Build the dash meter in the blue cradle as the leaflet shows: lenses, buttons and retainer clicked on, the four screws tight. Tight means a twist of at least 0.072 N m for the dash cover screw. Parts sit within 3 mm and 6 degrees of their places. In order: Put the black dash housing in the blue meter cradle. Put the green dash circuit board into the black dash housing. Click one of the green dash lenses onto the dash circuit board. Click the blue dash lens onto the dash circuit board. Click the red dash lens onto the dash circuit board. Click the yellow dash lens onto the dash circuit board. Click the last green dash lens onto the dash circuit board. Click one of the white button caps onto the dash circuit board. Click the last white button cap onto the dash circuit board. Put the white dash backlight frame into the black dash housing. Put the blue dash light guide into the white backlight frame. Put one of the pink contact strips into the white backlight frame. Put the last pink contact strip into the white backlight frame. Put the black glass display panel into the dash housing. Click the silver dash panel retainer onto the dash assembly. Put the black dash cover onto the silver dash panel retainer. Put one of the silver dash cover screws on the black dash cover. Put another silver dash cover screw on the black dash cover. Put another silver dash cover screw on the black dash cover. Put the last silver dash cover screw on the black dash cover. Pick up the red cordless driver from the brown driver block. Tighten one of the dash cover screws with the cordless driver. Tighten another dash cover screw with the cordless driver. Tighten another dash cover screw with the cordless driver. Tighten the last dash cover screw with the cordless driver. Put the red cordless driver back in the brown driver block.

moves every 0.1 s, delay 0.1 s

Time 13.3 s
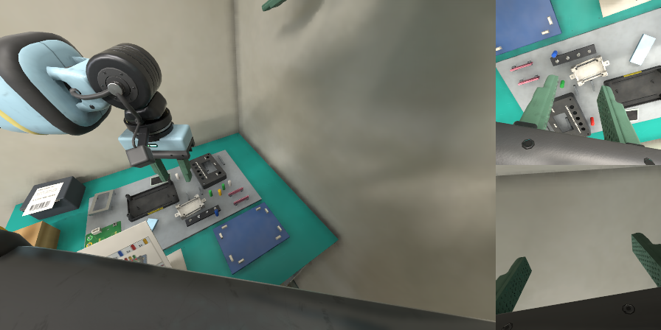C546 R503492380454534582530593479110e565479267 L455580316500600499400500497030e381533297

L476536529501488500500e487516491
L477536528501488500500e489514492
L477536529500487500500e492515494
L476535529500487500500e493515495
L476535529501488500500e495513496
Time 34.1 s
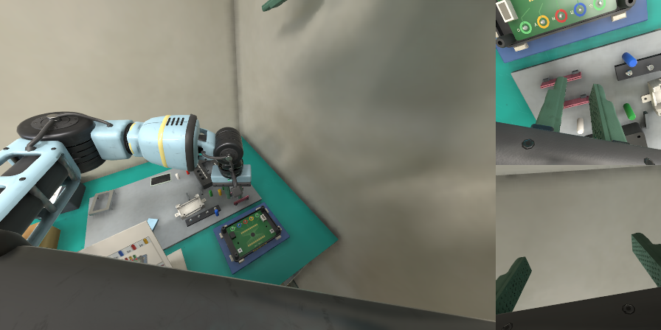C546 R503492380454534582530593479110e565479267 L482620333500600500401500512026e409550314

L453500525500530500500
L459503521500525500500
L470510516500519501500
L483515509500511501500
L493515504501505500500
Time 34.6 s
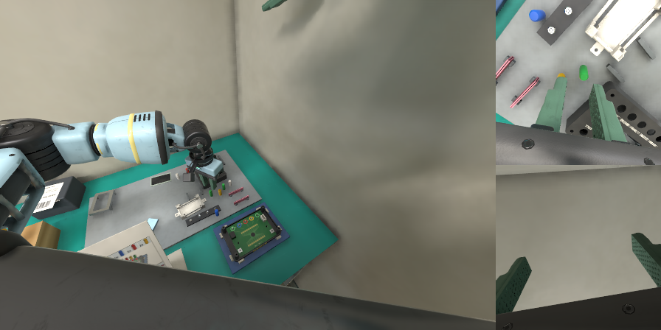C546 R503492380454534582530593479110e565479267 L463624343500600499413500550026e397551309

L498511501
hold
L500501500
hold
hold
L501505500
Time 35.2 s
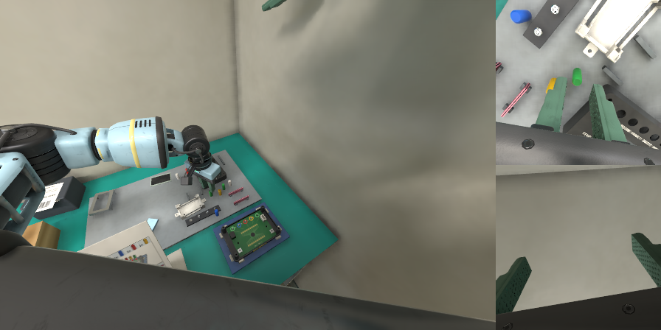C546 R503492380454534582530593479110e565479267 L462627343500600500414500551026e396553308

L502509500499499501500
L501513500
L500514500500500500500
L500512500
L500508500
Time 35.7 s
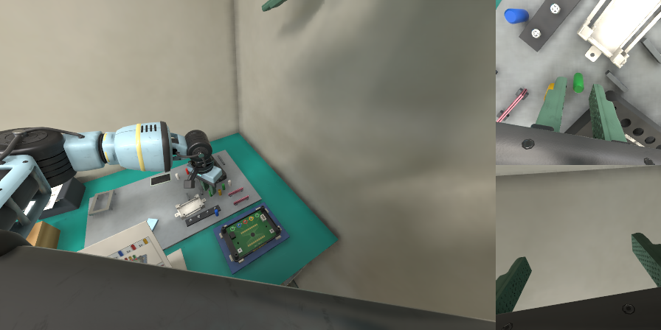C546 R503492380454534582530593479110e565479267 L463632343499600499414500550026e398556309

Le501498501
hold
hold
L500500500500500500474
hold
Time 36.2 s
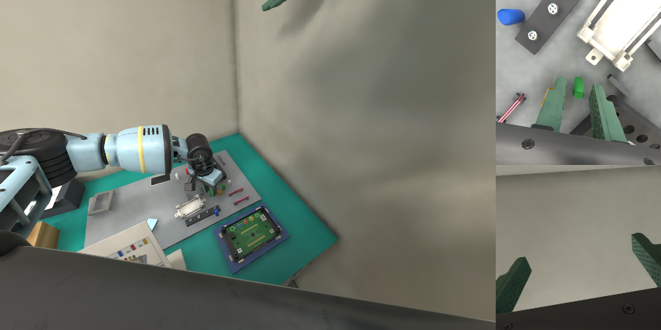C546 R503492380454534582530593479110e565479267 L463634343500600499414500550026e398555309

hold
hold
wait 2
L500495500
L500488500
L500482500
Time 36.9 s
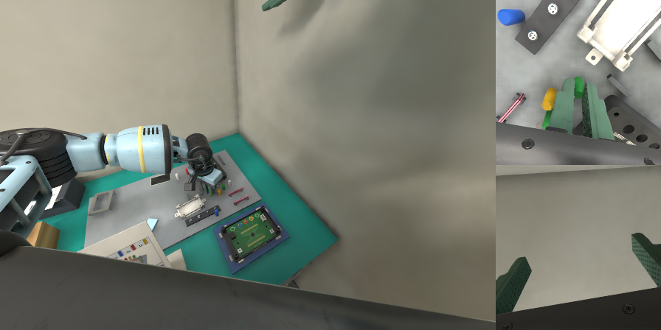C546 R503492380454534582530593479110e565479267 L463632343500600499414500550011e398554309

L500478500
L501477499
L501477498
L504479494500502500500
L508481488500505500500
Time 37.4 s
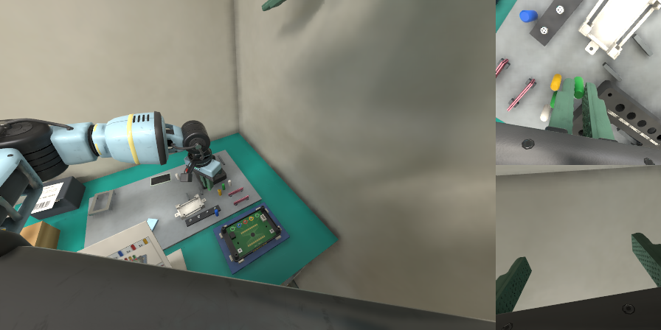C546 R503492380454534582530593479110e565479267 L463621343500600500414500551011e396549308

L516487477499510500500
L522494468499515500500
L527498461500518500500
L529500458500519500500e516497508
L528501457500519500500
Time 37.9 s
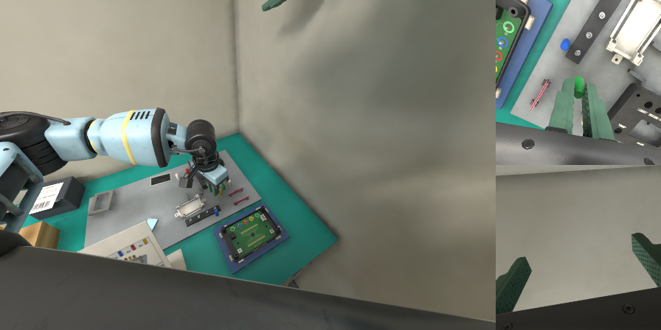C546 R503492380454534582530593479110e565479267 L474616327500600500429500570011e401547311

L526502460500518500500
L521505469500515500500
L515510479499510500500
L509515487499505499500
L504517494
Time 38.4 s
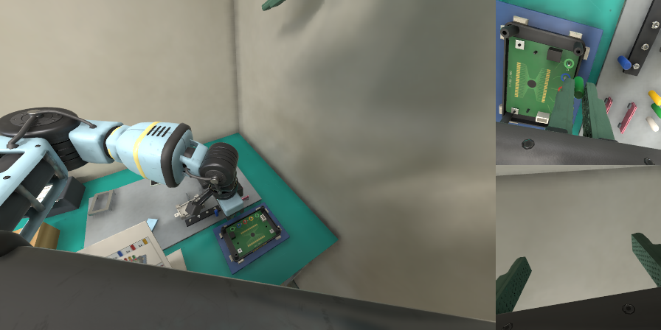C546 R503492380454534582530593479110e565479267 L485619310499600500450500587011e410549314

L501516497
L500513499
L500507500
hold
hold
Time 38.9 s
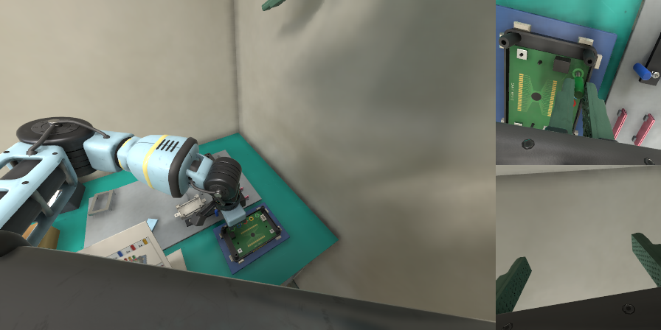C546 R503492380454534582530593479110e565479267 L486625309500600500450500587011e411552314

L500504500
L500507500500500501500
L500509500
L500509500
L500509500
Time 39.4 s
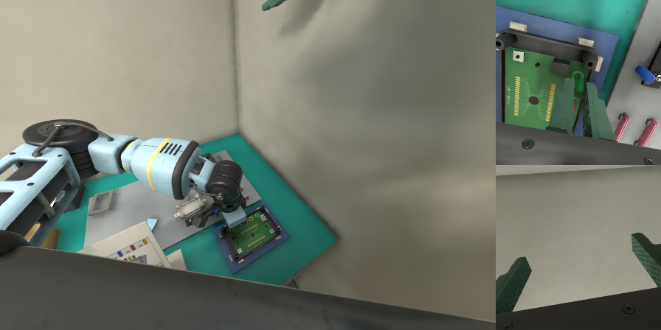C546 R503492380454534582530593479110e565479267 L486629309499600499450500587011e412554314

L500508500
L500507500
L501507500
L500509500
L500510500
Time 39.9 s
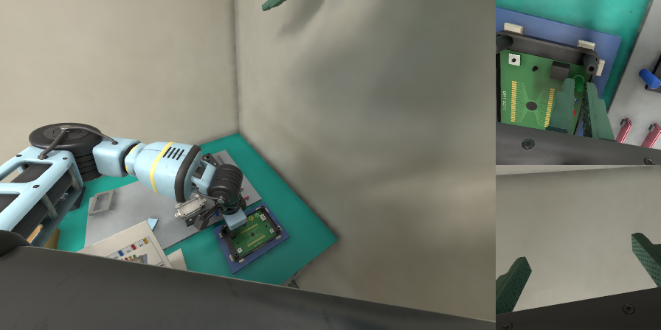C546 R503492380454534582530593479110e565479267 L486631309499600500450500587011e412556315

hold
L500509500500500500500
L500506500
L500503500
L500500500
L500497500
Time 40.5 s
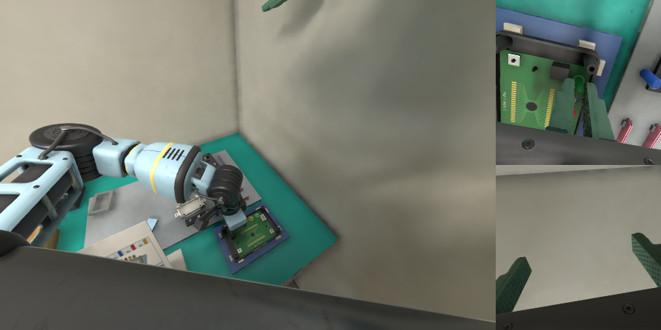C546 R503492380454534582530593478110e565479267 L486631309499600500450500587011e412556314

hold
L500498500
L500499500
hold
hold
L500501500
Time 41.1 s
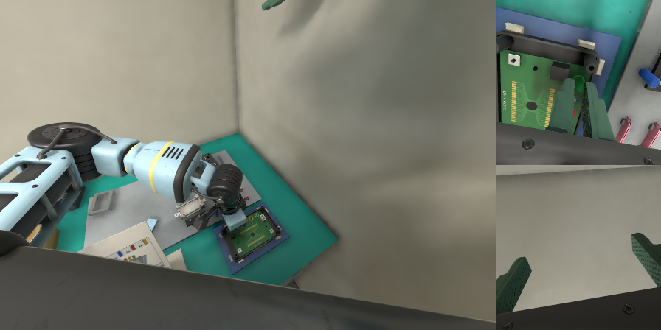C546 R503491380454534582530593479110e565479267 L486630309499600500450500587011e412555314

L500503500500500500510
L500503500500500500506
hold
hold
L500499500
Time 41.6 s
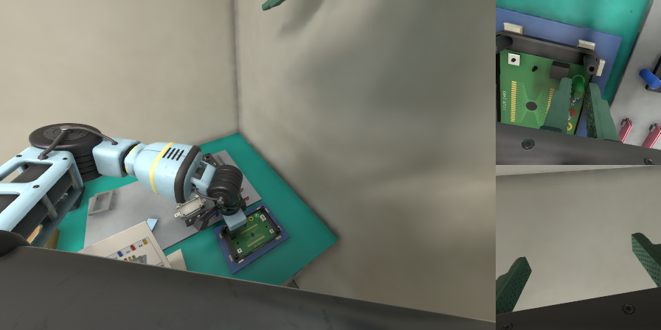C546 R503491380454534582530593479110e565479267 L486631309499600500450500587017e412556314

L500494500
L500489500
L499482500
L497478502500500500509e496484499
L491481509
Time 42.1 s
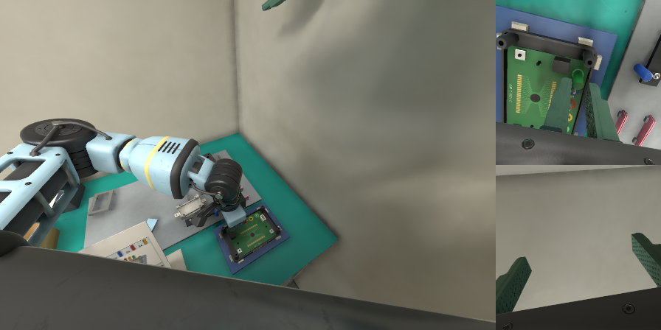C546 R503492380454534582530593479110e565479267 L485624309499600500451499587022e411551314

L483486517
L474494523
L470499528
L475508522
L484514514
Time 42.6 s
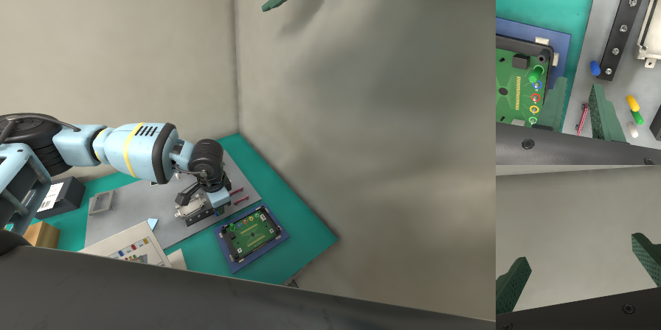C546 R503492380454534582530593479110e565479267 L473621321500600500450500587026e399549310

L493515506
L497513503500500500500
hold
L500503500
hold
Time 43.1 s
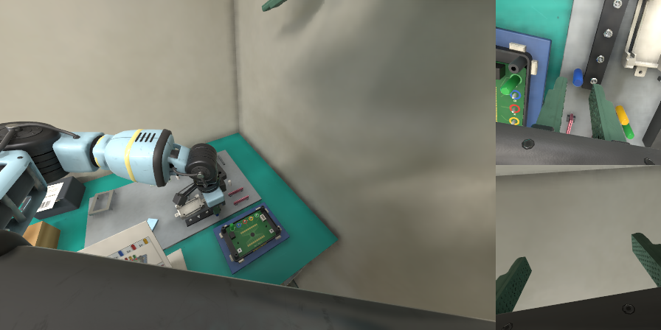C546 R503492380454534582530593479110e565479267 L471627323500600500451500587026e398552309

hold
L500504500
L501509500
L501513500
L500514500
L500512499
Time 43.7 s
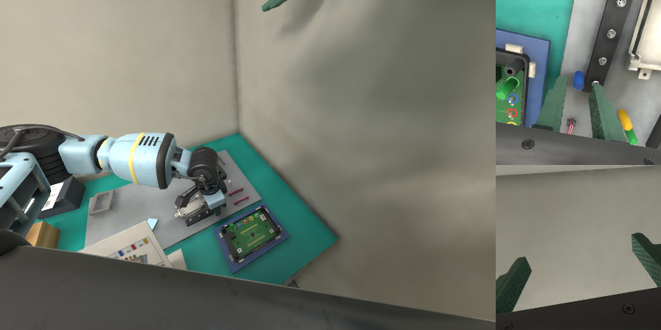C546 R503492380454534582530593479110e565479267 L471631323499600500451500587026e399555309

L500508500
hold
hold
L500500500500500500474
hold
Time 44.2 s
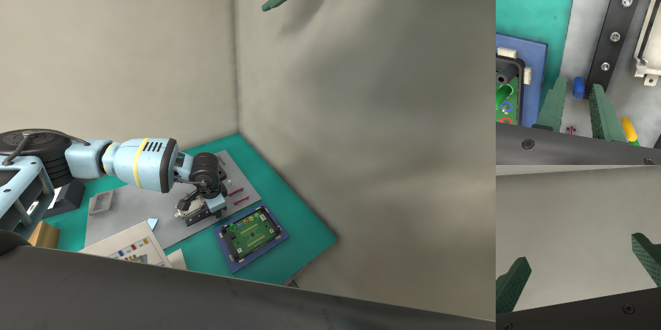C546 R503492380454534582530593479110e565479267 L471634323500600500451500587026e399556309

hold
hold
hold
hold
L500495500
L500489500
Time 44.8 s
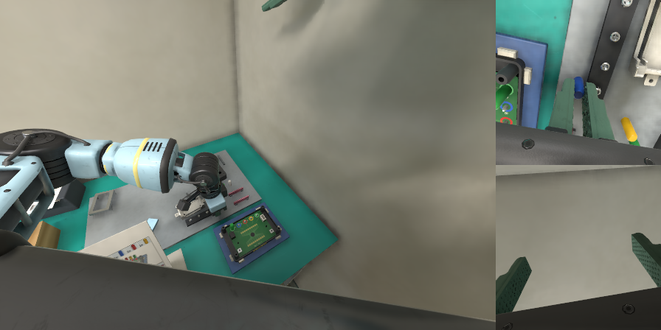C546 R503492380454534582530593479110e565479267 L471633323500600500451500587011e399555309

L500483500
L500479500
L500477500e497485500
L501478499
L503479498
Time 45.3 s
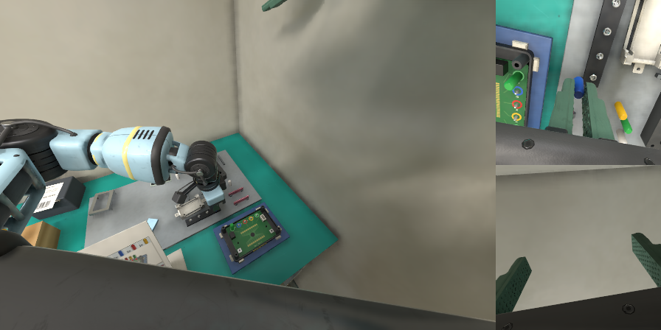C546 R503492380454534582530593479110e565479267 L471622322500600500451500587011e398549309

L508480496
L519486490
L528493484
L534498482
L535501482
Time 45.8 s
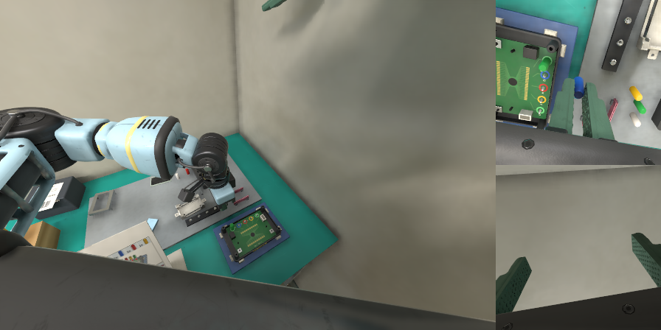C546 R503492380454534582530593479110e565479267 L482616316499600500451500587011e407547313

L527507486
L516512491
L508515495e509506502
L503517498e505506501
L501515500
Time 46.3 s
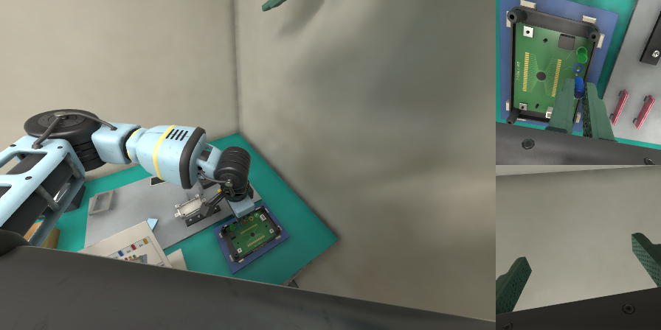C546 R503492380454534582530593479110e565479267 L491622312499600500450500587011e416550316

L500512500
L500506501
hold
hold
hold
L499504499
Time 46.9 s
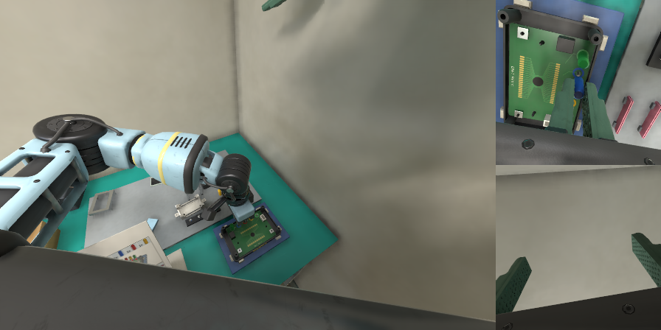C546 R503492380454534582530593479110e565479267 L491625312500600500451500587011e416552316

L499507499
L499509500
L500509501
L500508500
L500508500
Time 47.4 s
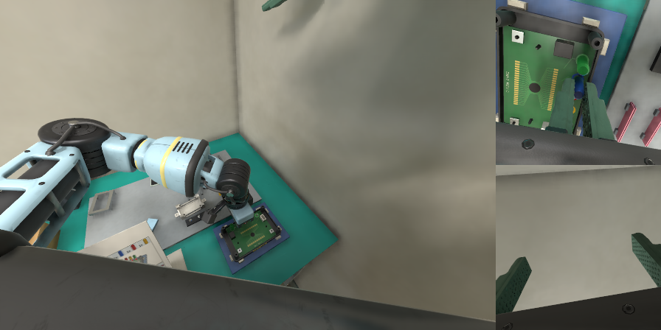C546 R503492380454534582530593479110e565479267 L491630312499600500451500587011e417554316

L500507500
L500507500
L500509500
L500510500
hold
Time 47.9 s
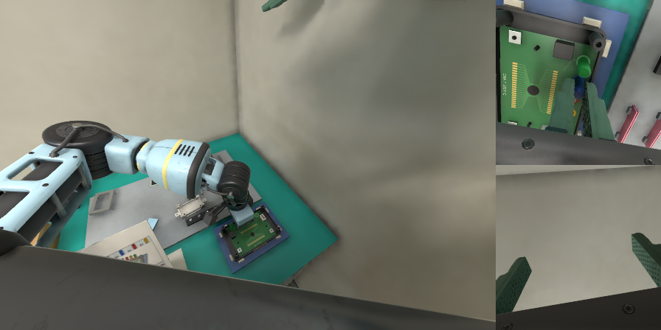C546 R503492380454534582530593479110e565480268 L491631312500600500450500587011e417555316

hold
L499506500
L499503500
L500500500
L500497500
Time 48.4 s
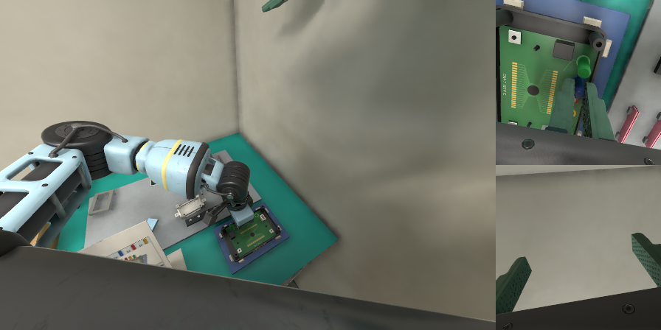C546 R503492380454534582530593478110e565479267 L491631312500600500450500587011e417555316

L500496500
hold
hold
hold
L500501500
L500503499
